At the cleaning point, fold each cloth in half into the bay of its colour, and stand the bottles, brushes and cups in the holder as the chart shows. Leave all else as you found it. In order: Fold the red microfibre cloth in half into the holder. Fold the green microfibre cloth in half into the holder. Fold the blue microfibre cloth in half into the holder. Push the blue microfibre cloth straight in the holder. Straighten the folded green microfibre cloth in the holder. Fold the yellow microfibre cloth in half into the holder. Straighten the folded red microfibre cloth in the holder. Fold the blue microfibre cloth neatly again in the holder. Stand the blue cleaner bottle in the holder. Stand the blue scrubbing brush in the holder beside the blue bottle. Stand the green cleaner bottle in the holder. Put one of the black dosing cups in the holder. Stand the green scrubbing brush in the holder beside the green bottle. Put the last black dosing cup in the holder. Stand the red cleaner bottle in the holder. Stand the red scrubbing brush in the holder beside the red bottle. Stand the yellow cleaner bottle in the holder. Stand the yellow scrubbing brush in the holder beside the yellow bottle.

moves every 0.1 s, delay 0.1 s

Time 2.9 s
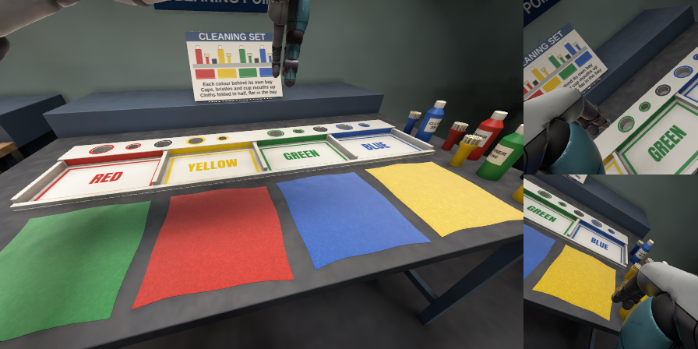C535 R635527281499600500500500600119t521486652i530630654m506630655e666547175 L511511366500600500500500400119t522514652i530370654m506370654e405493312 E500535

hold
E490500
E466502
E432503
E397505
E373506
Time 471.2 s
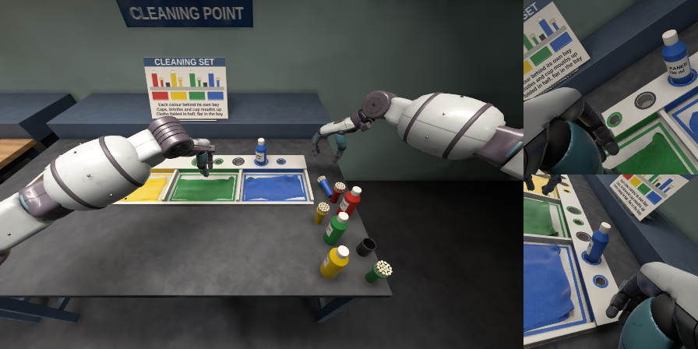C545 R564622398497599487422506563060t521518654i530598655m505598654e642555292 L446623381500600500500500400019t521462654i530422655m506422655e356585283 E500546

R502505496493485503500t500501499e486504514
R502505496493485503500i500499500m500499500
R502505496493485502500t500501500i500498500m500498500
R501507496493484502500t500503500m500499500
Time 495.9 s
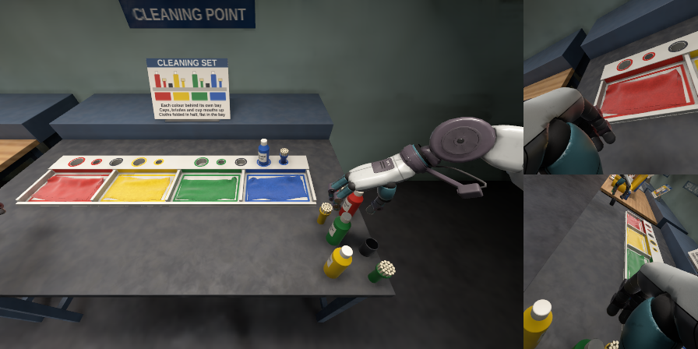C545 R563606325500600500402500521067t521514653i530602654m505602655e667531245 L292623326500600500547500412060t521482654i530402655m506402655e329512207 E500546

R512500501 B500513500
R513500501 B500514500
R514500500 B500515500
R515500500 B500516500
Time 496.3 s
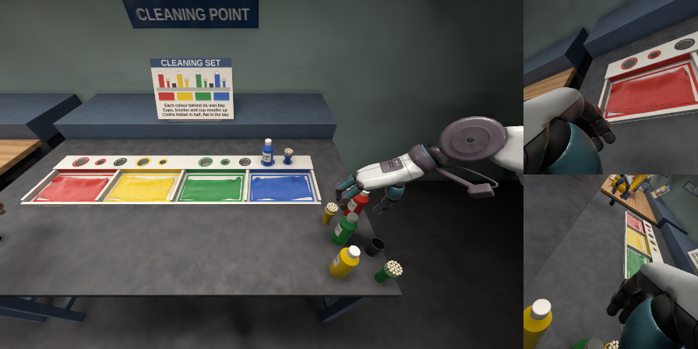C545 R568607326500600500402500522067t521514653i530602654m505602655e668532242 L292623326500600500547500412060t521482654i530402655m506402655e329512207 E500546

R517500500 B500516500
R518500500 B499517500
R517500500 B499517500
R517500500 B500518501
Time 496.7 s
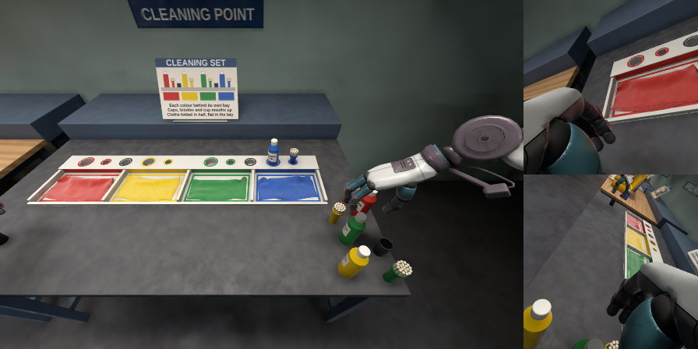C545 R574607325500600500402500521067t521514653i530602654m505602655e669534236 L292623326500600500547500412060t521482654i530402655m506402655e329512207 E500546

R517500500 B500518501
R518500501 B500518500
R518501500 B500518500
R517500500 B500518500
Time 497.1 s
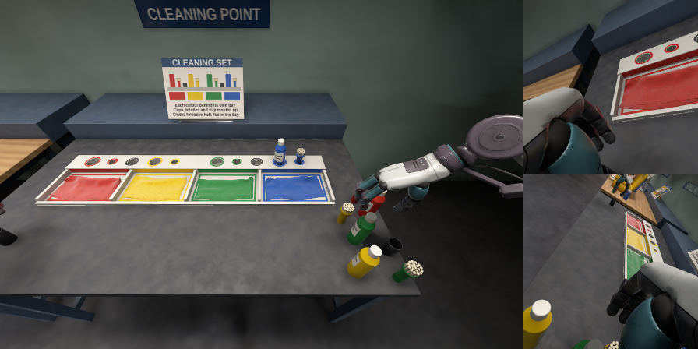C545 R582606326500600500402500521067t521514653i530602654m505602655e670536232 L292623326500600500547500412060t521482654i530402655m506402655e329512207 E500546

R516500500 B500517500
R515499500 B500516500
R515500500 B500515500
R515501501 B500514500
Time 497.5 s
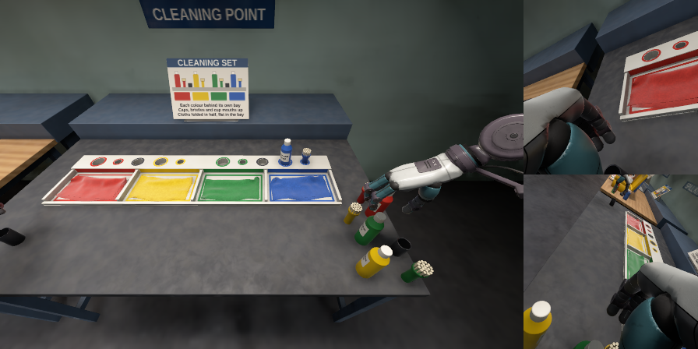C545 R588606325500600500402500522067t521514653i530602654m505602655e671538228 L292623326500600500547500412060t521482654i530402655m506402655e329512207 E500546

R514500501 B500513500
R512500500 B500512500
R510500499e501506494 B500511500
R509500500 B500510500
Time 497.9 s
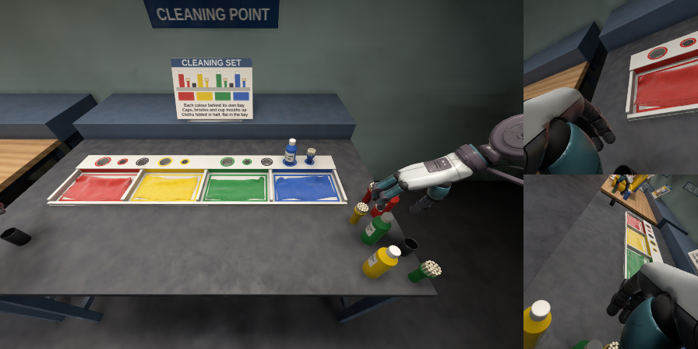C545 R593607325500600500402500521067t521514653i530602654m505602655e671539225 L292623326500600500547500412060t521482654i530402655m506402655e329512207 E500546

R508500500 B500508500
R507499501 B499506500
R505501500 B500504500
B500503500
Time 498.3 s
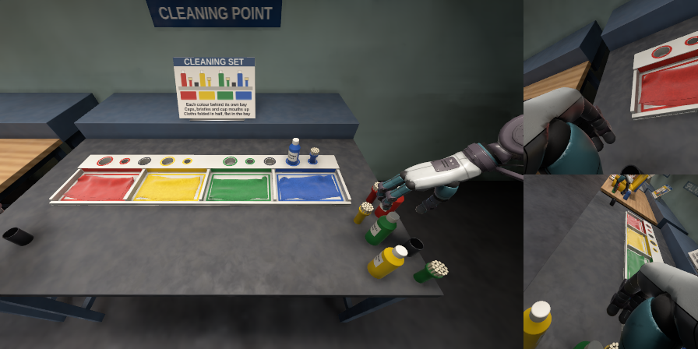C545 R596606325500600500402500521067t521514653i530602654m505602655e671539223 L292622326500600500547500412060t521482654i530402655m506402655e329511206 E500546

R501500500
hold
hold
R501500500
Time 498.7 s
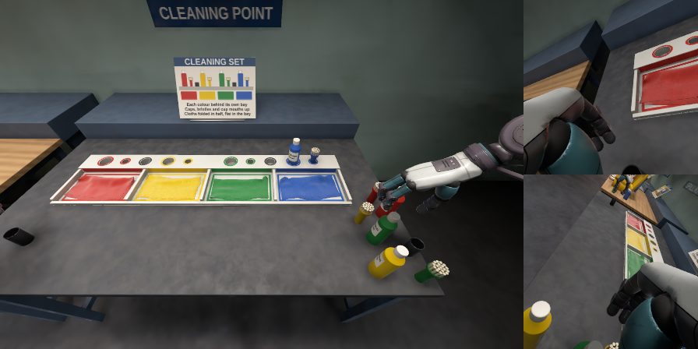C545 R597606325500600500402501521067t521514653i530602654m505602655e670539223 L292622326500600500547500412060t521482654i530402655m506402655e328511206 E500546

hold
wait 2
R500501500 L500501500
R500504500 L500503500
R500506500 L500504500
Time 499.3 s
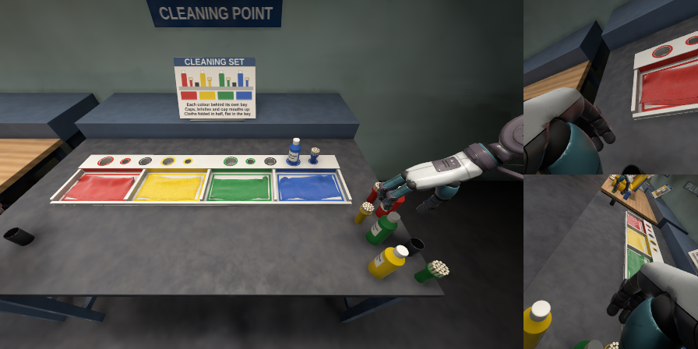C545 R597606325500600500402500522067t521514653i530602654m505602655e670539223 L292622326500600500547500412060t521482654i530402655m506402655e328511206 E500546

R500506500 L500505500
R500506500 L500505500
R500506500 L500505500
R500506500 L500505500
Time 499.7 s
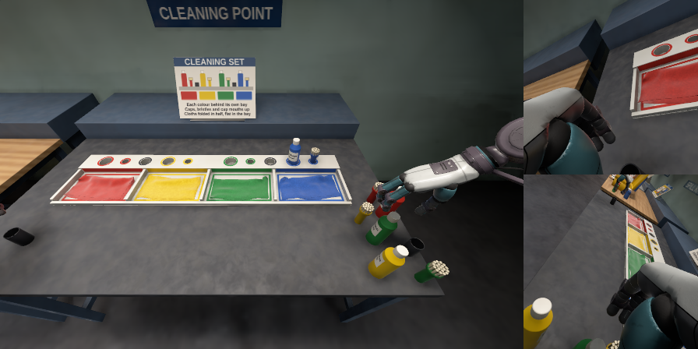C545 R597608325500600500402501522067t521514653i530602654m505602655e670539223 L292624326500600500547500412060t521482654i530402655m506402655e328512207 E500546

R500506500 L500505500
R500506500 L500505500
R500506500 L500504500
R500506500 L500505500
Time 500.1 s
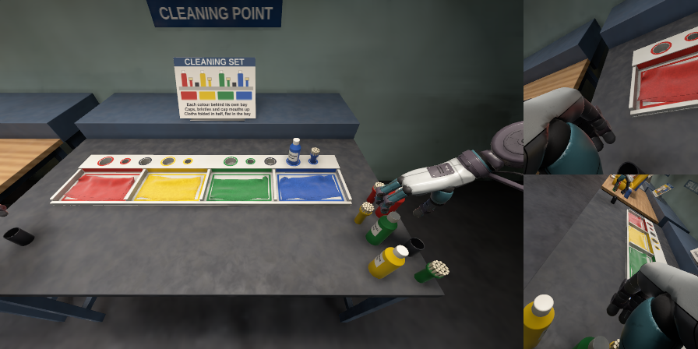C545 R597610325500600500402501522067t521514653i530602654m505602655e670540223 L292626326500600500547500412060t521482654i530402655m506402655e328513208 E500546

R500507500 L501505500
R500507500 L501505500
R500506500 L500505500
R500506500 L500505500
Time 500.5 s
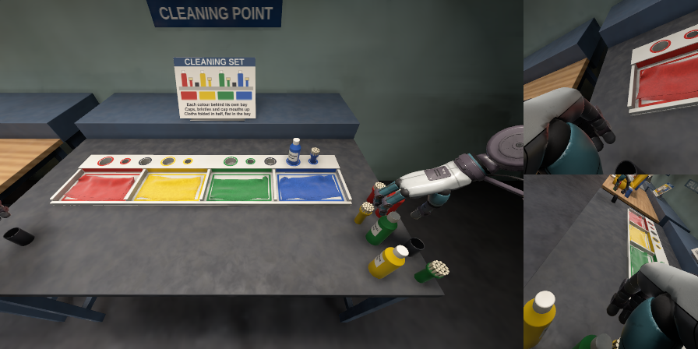C545 R597613325501600500402501521067t521514653i530602654m505602655e670540224 L292628326500600500547500412060t521482654i530402655m506402655e327514208 E500546

R500506500 L500505500
R500506500 L500505500
R500506500 L500505500
R500506500 L500505500
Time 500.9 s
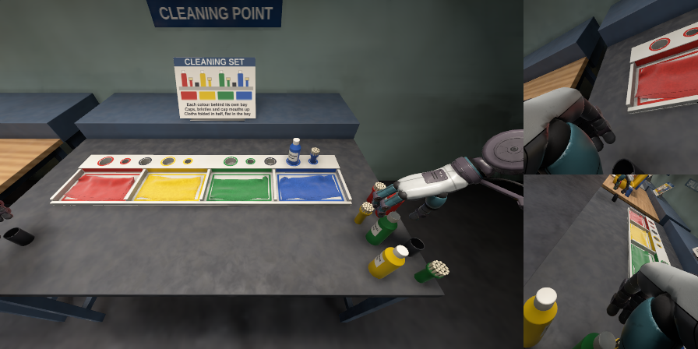C545 R597615325500600500402501522067t521514653i530602654m505602655e670540224 L292630326500600500547500412060t521482654i530402655m506402655e327515209 E500546

R500506500 L500504500
R500506500 L500504500
R500506500 L500504500
R501506500 L500505500
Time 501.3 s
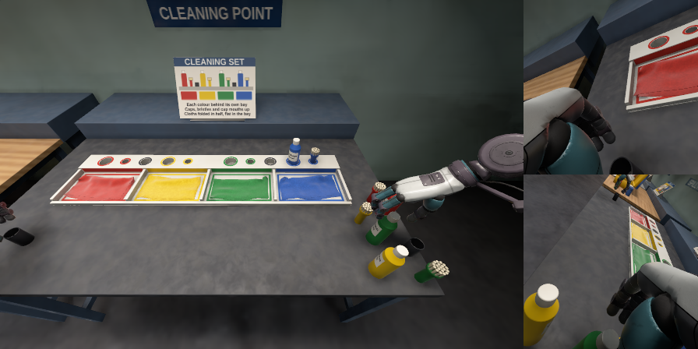C545 R597618325501600500402501521067t521514653i530602654m505602655e670540225 L292632326500600500547500412060t521482654i530402655m506402655e327516209 E500546

R501506500 L500505500
R500506500 L500505500
R500506500 L500505500
R500506500 L500505500
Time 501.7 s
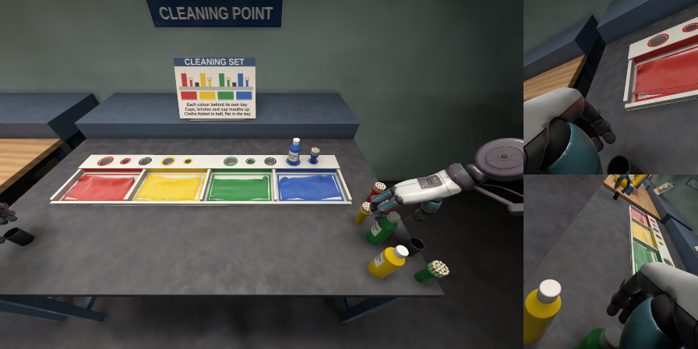C545 R597620325501600500402501522067t521514653i530602654m505602655e670540225 L292634326500600500547500412060t521482654i530402655m506402655e327517210 E500546

R500507500 L500505500
R500507500 L500505500
R500506500 L500505500
R500506500 L500505500
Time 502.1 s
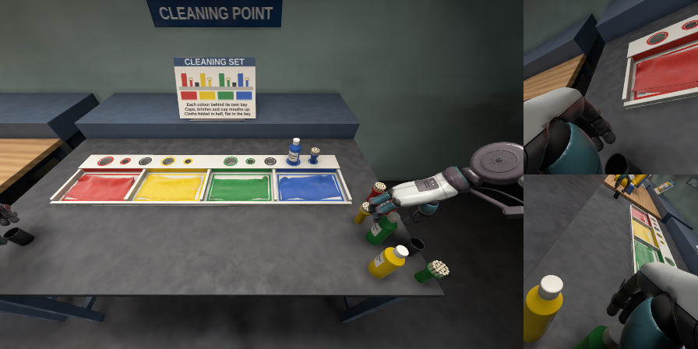C545 R597623325501600500402501522067t521514653i530602654m505602655e670540226 L292636326500600500547500412060t521482654i530402655m506402655e327518211 E500546

R500506500 L500505500
R500506500 L500505500
R500506500 L500504500
R500506500500500501500 L500504500
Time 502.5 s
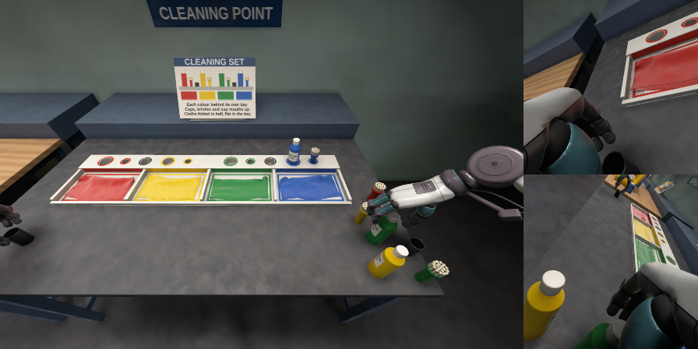C545 R597625325501600500402501522067t521514653i530602654m505602655e670540227 L292638326500600500547500412060t521482654i530402655m506402655e326519211 E500546

R500506500 L500505500
R500506500 L500505500
R500506500 L500505500
R500506500 L500505500
